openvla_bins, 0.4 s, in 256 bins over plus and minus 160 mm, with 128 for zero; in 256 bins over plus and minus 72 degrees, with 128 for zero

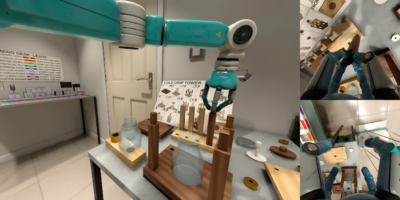R 396 -56 -97, 0 98 18, -100 0 0, 78, tips 0 -46 123, 45 0 123, 0 46 123, -46 0 123. L 227 27 356, -2 93 37, 81 23 -54, 10, tips 0 11 124, 11 0 125, 0 -12 124, -12 0 124. Base. Head 35 10. Camera 256, 0 -98 -18

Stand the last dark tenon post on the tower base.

128 128 128 128 128 128 158 128 128 128 128 128 128 128 128 128 128 128 128 128 124 127 128 128 128 0 128 104 107 95 128 93 128 157 95 160 128 95 128 128 128 128 128
